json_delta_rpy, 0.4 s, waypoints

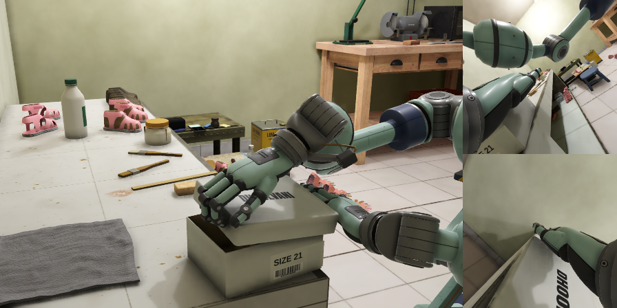R 770 -138 743, 27 -16 -95, 96 -9 28, 0, tips 65 96 80, 23 81 105, 5 84 111, -13 79 106. L 568 -129 664, -2 -61 -80, 20 78 -60, 28, tips 55 -104 74, 26 -141 100, 4 -153 102, -18 -145 97. Camera 1169 377 1070, -58 -76 -30, -80 60 0

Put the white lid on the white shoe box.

{"right": {"position": {"x": -2.4, "y": -10.2, "z": -6.7}, "rotation": {"roll": 3.3, "pitch": -0.9, "yaw": 0.5}, "index": {"index_x": -0.2, "index_y": -2.7, "index_z": -0.8}, "middle": {"middle_x": 0.0, "middle_y": -0.4, "middle_z": -0.3}, "ring": {"ring_x": 0.7, "ring_y": -7.6, "ring_z": -3.0}}, "left": {"position": {"x": 2.8, "y": -9.2, "z": -7.1}, "rotation": {"roll": 3.9, "pitch": 0.7, "yaw": 0.3}, "grip": 0.30, "thumb": {"thumb_x": 0.0, "thumb_y": 0.7, "thumb_z": 0.3}, "index": {"index_x": 0.5, "index_y": -3.0, "index_z": -4.3}, "middle": {"middle_x": -0.5, "middle_y": 0.2, "middle_z": -0.1}, "ring": {"ring_x": -0.4, "ring_y": 0.2, "ring_z": -0.1}}}
